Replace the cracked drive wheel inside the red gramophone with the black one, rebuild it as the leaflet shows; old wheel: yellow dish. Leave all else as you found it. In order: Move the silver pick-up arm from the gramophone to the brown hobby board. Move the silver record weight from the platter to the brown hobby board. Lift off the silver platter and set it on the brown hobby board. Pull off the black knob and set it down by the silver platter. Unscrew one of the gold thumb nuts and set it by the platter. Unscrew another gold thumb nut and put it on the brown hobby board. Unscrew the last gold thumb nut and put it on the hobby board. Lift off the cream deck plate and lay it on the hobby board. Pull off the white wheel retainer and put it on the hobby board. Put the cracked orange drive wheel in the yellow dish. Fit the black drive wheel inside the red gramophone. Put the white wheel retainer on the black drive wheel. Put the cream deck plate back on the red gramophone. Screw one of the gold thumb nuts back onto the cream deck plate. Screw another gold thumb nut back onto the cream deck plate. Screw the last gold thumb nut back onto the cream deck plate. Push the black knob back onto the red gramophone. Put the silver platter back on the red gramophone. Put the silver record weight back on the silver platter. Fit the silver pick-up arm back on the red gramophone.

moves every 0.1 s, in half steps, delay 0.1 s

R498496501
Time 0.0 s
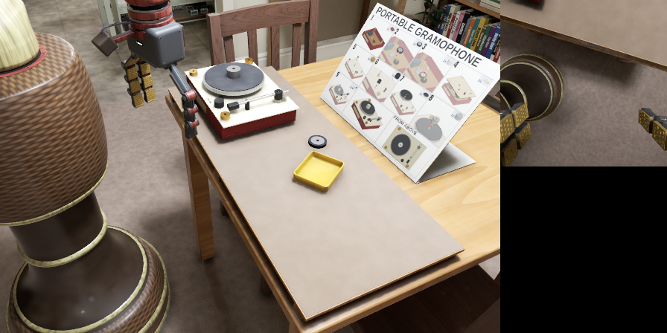C541 R461603403500600500569500428132e400458438

B499498498
B495494494
B490488489
B486482483
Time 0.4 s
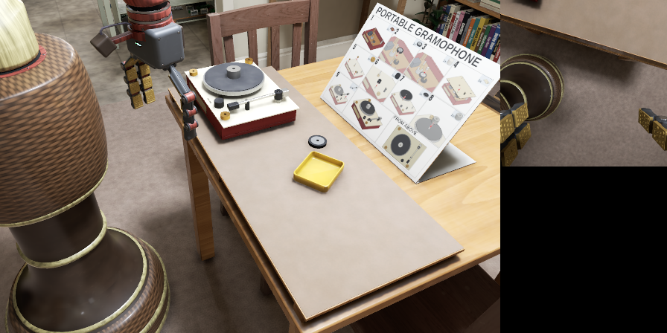C541 R461603400500600499569500427132e400458436

R496498495 B481477478
B477472473
B474468470
B471465467
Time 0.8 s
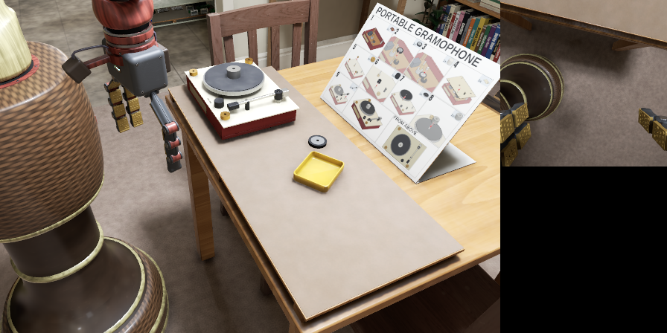C541 R457603379500600500563500423132e399458421

B469463464
B469462463
B469462464
B469463465
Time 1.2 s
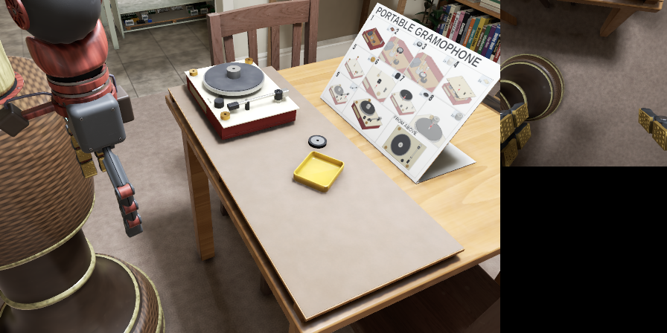C541 R450603348500600500555500416132e397458397

B471465466
B474468469
B477471473
B481476478
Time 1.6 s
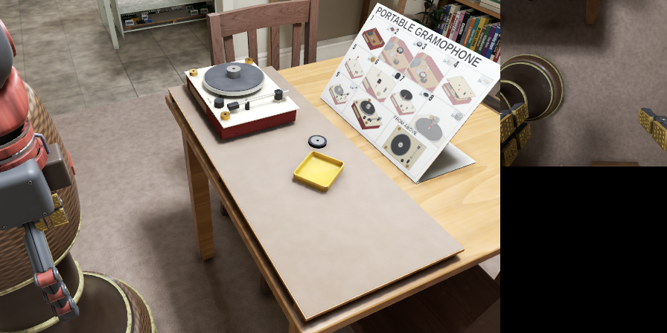C541 R440603321500600500547500412132e392458375

B485482483
B490488488
B495494494
hold
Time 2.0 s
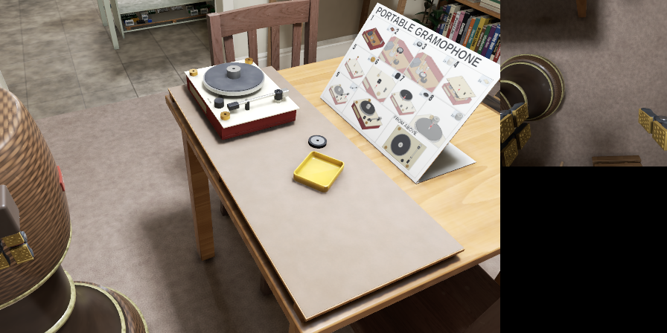C541 R434603308500600500542500409132e387457362

hold
hold
hold
hold
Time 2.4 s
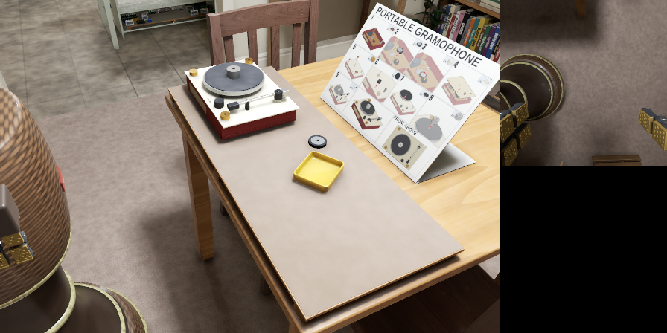C541 R434603309500600500543500409132e388458362

hold
hold
R507498517500500500460
R520500536500500500460
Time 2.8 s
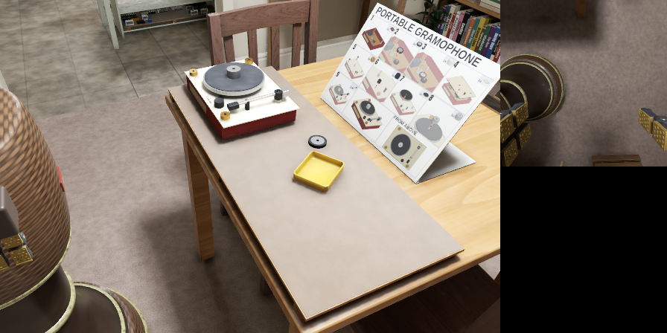C541 R435603309500600500542500409132e388458362

R544504554500500500460
R563506566
R580508565
R590506563501500498460
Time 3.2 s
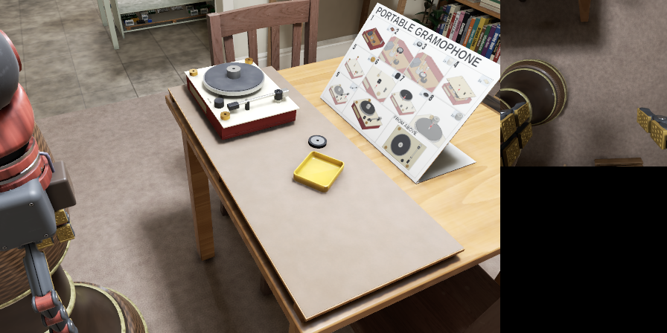C541 R445605320499600499542500409127e392458365

R592506562501500498460
R590506565501500498460
R582506573501500498460
R574506581501500498460
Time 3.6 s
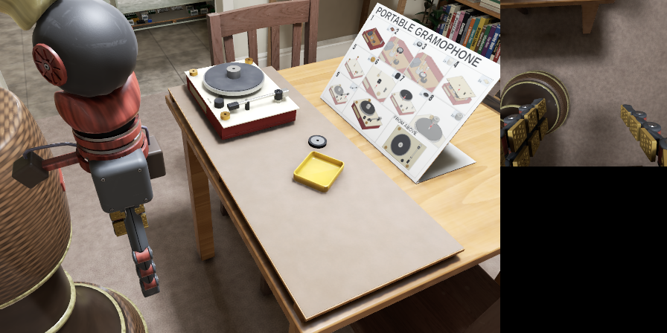C541 R465607334499600499542500409092e402461369

R561508593501500498460
R550506600501498498460
R541506605501500498464
R539508605
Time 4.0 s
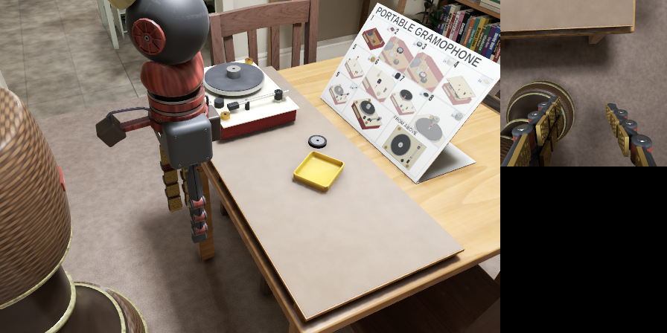C541 R479609356499600499542499409051e411464378

R535508606
R533508607
R531506608
R530508610
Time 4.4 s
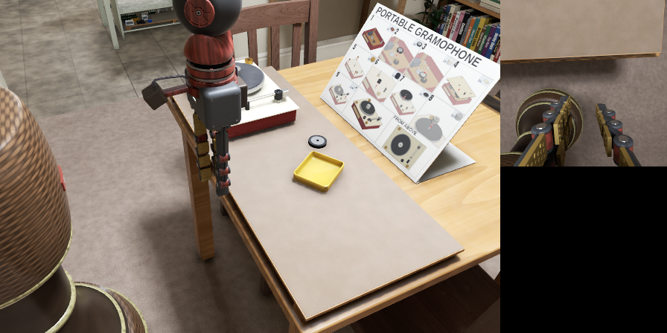C541 R486611376500600499542499409033e415465385

R526508611
R524506612
R524506610
R524508610
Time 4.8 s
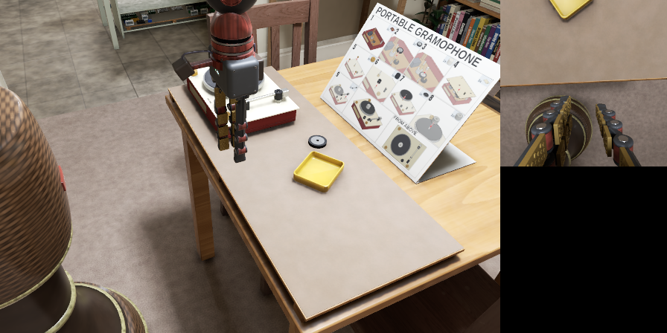C541 R492613399500600499542499409033e420467396

R526506609
R524506612
R524506612
R524508610
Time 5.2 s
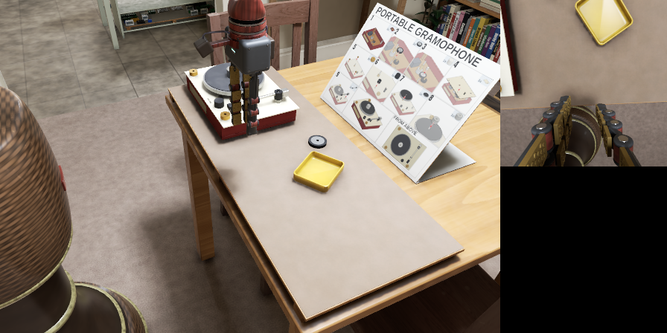C541 R497615423500600499542499409033e424471407

R526508609
R527508609
R529508606
R533506605
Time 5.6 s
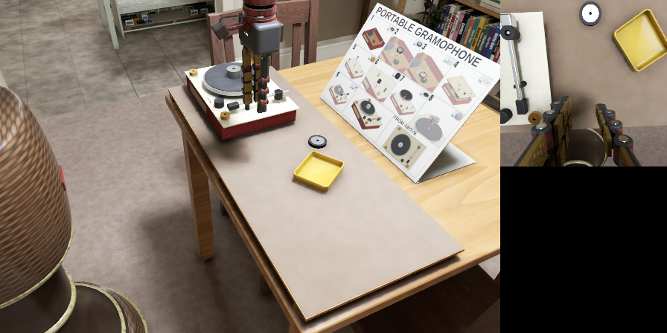C541 R504618449500600499542499409033e431479422

R535506605
R535508605
R537508598
R534506588
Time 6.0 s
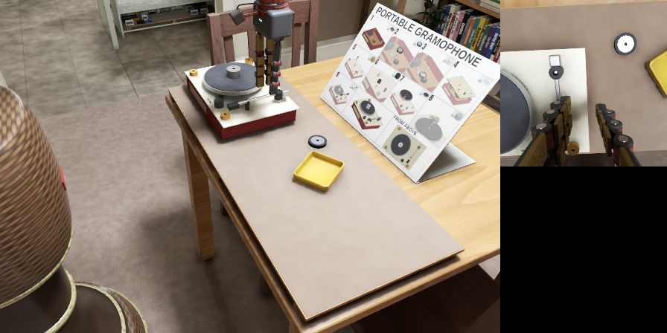C541 R510620469500600499542499409033e435486431

R529502567
R518500543
R509498518
hold
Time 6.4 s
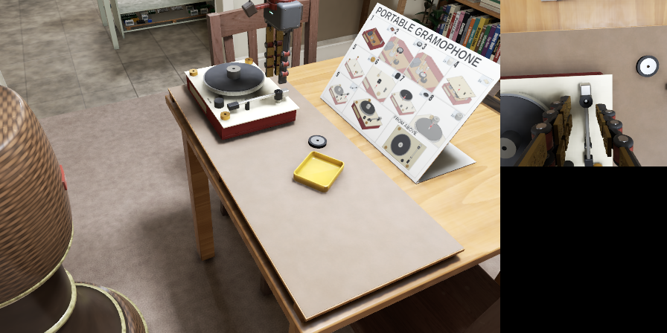C541 R516621482500600499542499409033e439494439

hold
hold
hold
R499496496
R498494494
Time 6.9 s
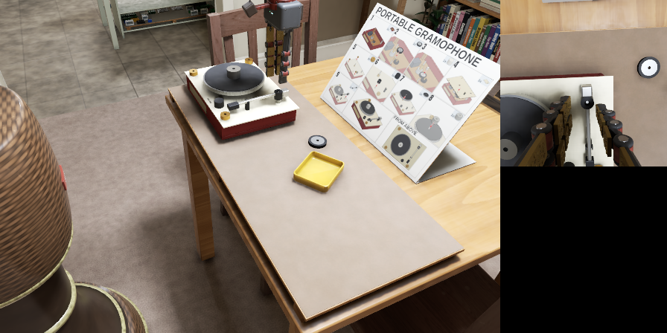C541 R516621482500600500542500409033e439495439

hold
hold
R499496498
hold
R499504496
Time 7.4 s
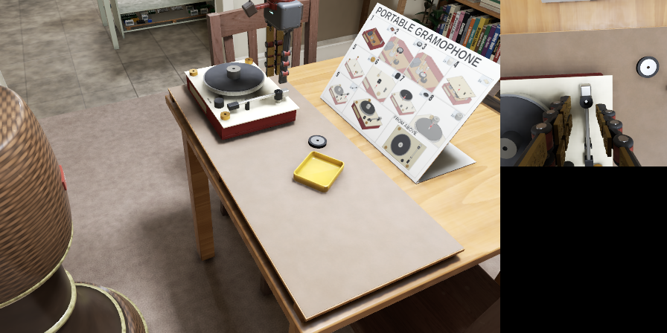C541 R516621481500600500542500409033e439494439

R500518492
R502528491
R502530493502500499500
R498528494
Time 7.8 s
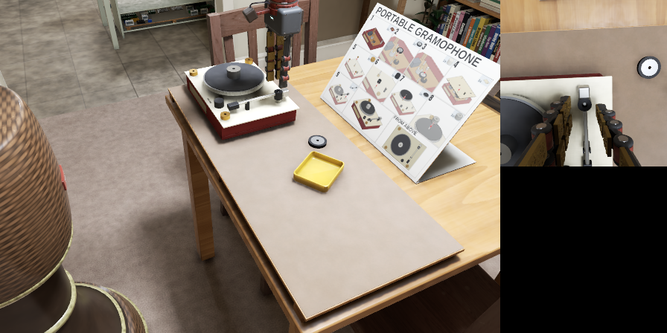C541 R516626481500600500542500409033e441498439

R496526495
R499524496
R499522498
R499516498
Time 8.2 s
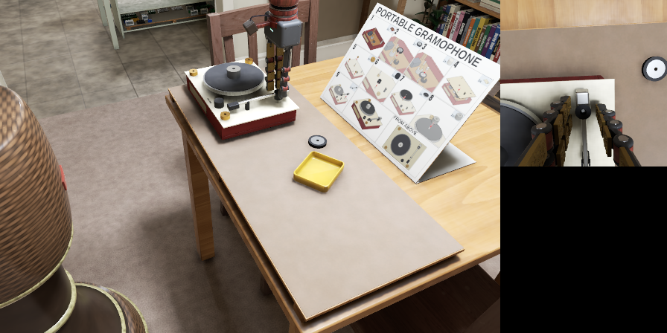C541 R516631480500600500542500409033e442500439

hold
hold
R497496497500500500467
hold
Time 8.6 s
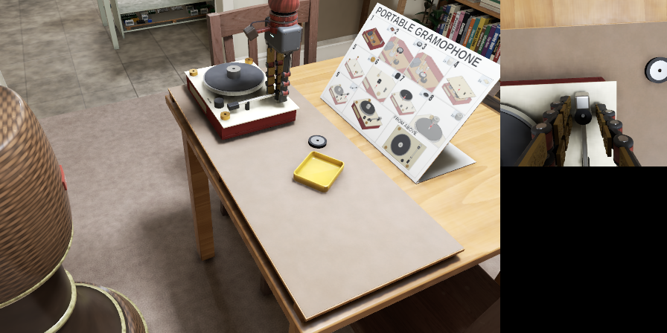C541 R517634480500600500542500409033e442501440

hold
hold
hold
hold
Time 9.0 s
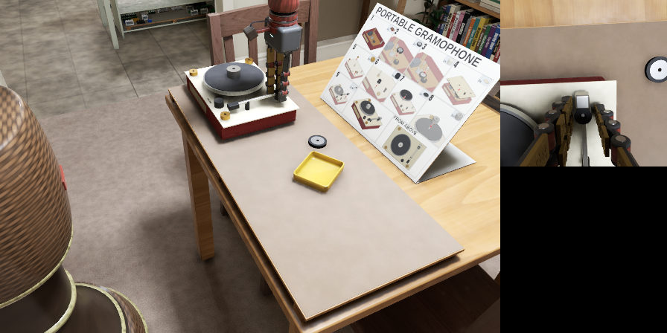C541 R516634480500600500542500409022e442501440

hold
hold
R499494498
R499486498
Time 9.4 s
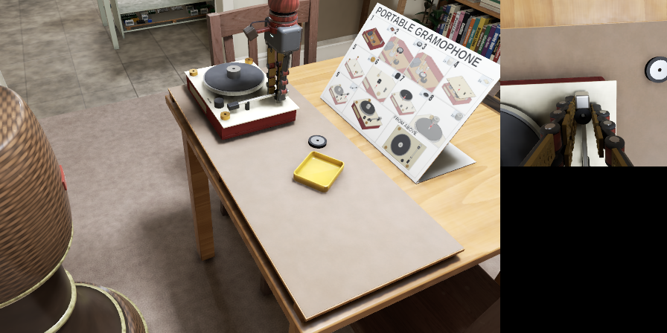C541 R516634480500600500542500409019e442501440

R499478498
R497474497
R497474497
R499474498
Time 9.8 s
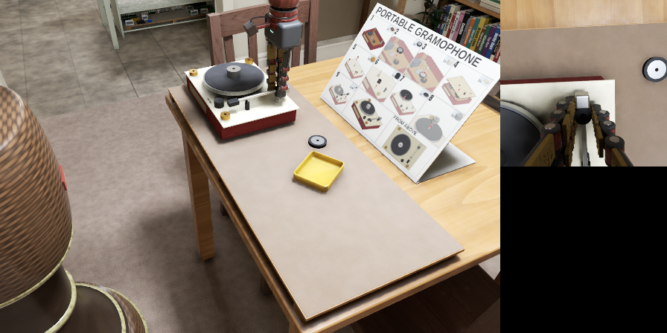C541 R516631480500600500542500409019e441500439

R499478498
R499484498
hold
hold
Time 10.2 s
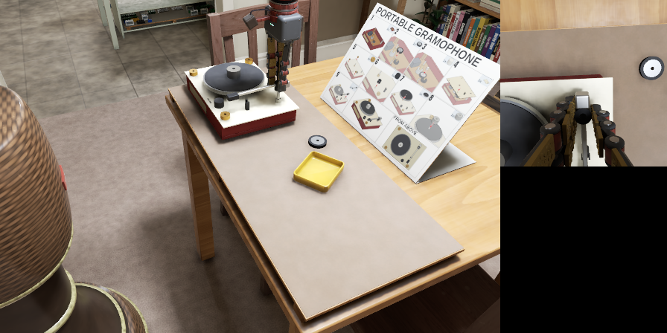C541 R516627480500600500542500409019e440498439

hold
R499486498500492500500
R502478501500482500500
R511476509502468499500
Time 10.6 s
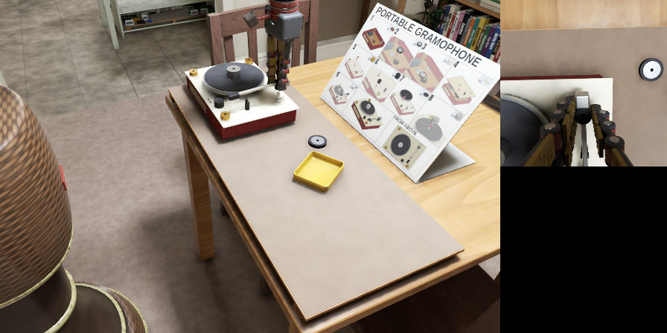C541 R517626480500600500545500411019e440497439

R518484520500456500500
R527500530500440500500
R535514538500426500500
R538524541502418499500
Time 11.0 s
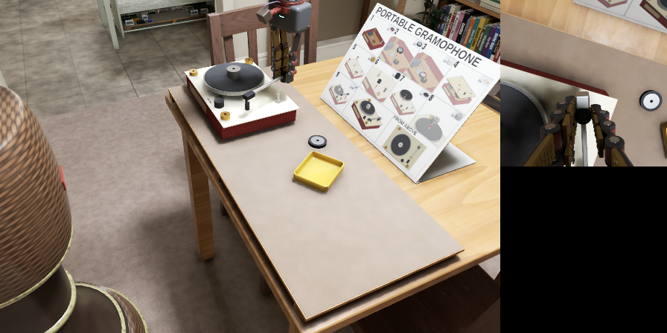C541 R521624486500600500575500434019e442500441

R538530541502414499500
R535536538503412497500
R532540535503412497500
R527542530503416497500
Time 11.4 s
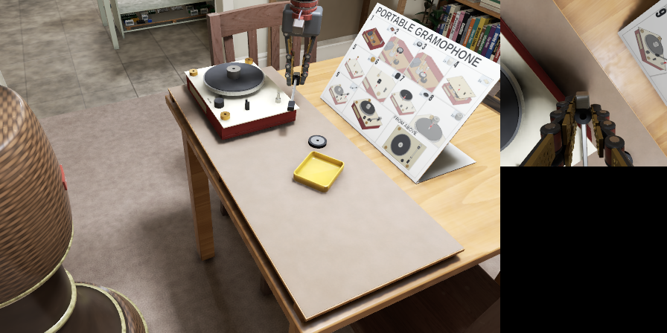C541 R530632495499600500600501491019e448515446

R521544523502426499500
R511540511501446498500
R503536503501468498500
R498534499501486498500
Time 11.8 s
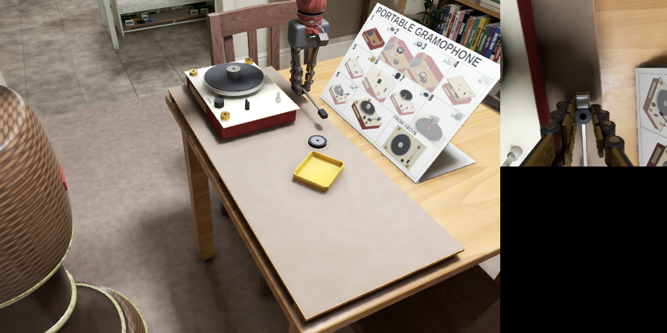C541 R534643500499600501592500540019e452530450

R497538497
R499530496
R499520496500500500500
hold
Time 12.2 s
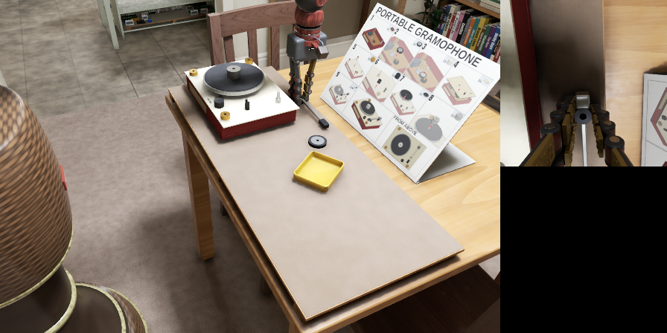C541 R534650500500600501591500541019e453534450

hold
hold
hold
hold
hold
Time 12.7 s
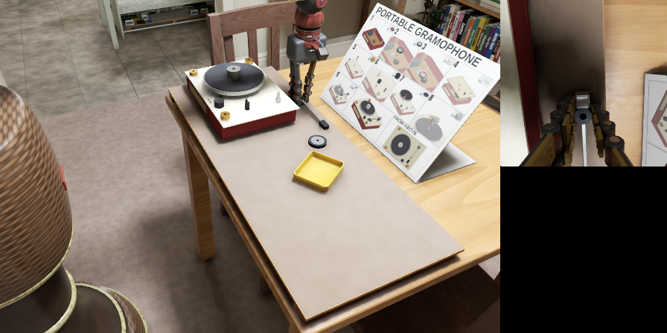C541 R534650500500600501591500542019e453535450

hold
hold
R497494497
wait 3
R497496497500500500514
hold
hold
